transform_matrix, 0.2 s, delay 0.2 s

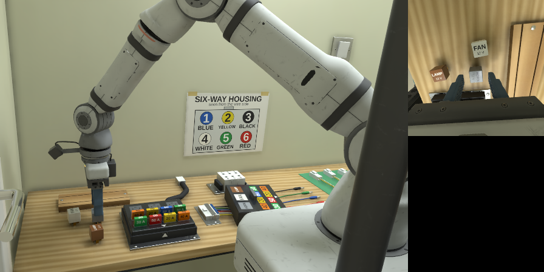R 451 433 51, 0 -1 -100, 100 1 0, 48. Base. Camera -356 488 488, 89 -36 -30, -35 -93 7
matrix: -0.013 1.000 -0.003 0.451 1.000 0.013 -0.009 0.433 -0.009 -0.003 -1.000 0.051; gripper: 0.048
base: 0.000 0.000 0.000

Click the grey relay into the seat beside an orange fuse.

matrix: -0.022 1.000 -0.003 0.452 1.000 0.022 -0.010 0.434 -0.010 -0.003 -1.000 0.031
